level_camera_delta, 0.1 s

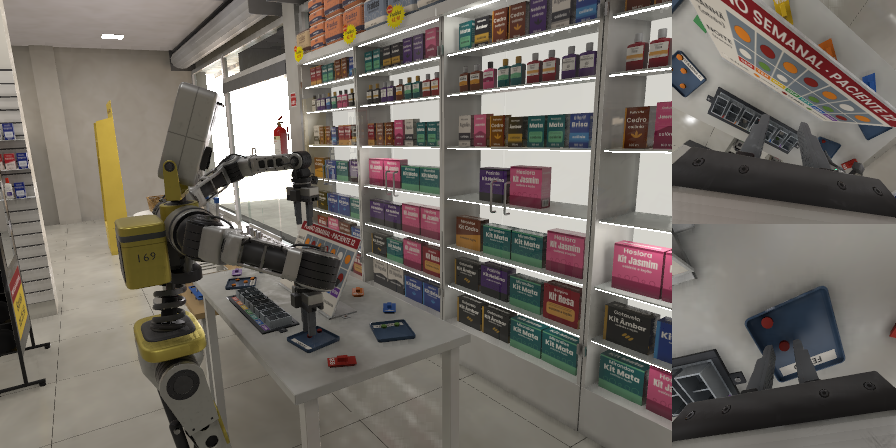R -105 560 1227, 0 100 -1, 49 0 -87, 26. L -124 307 1538, 0 100 0, 76 0 -65, 40. Base. Camera 589, -1 20 98, 100 5 0

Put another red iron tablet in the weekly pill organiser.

R500509500500500500500 L500500500 B500500500
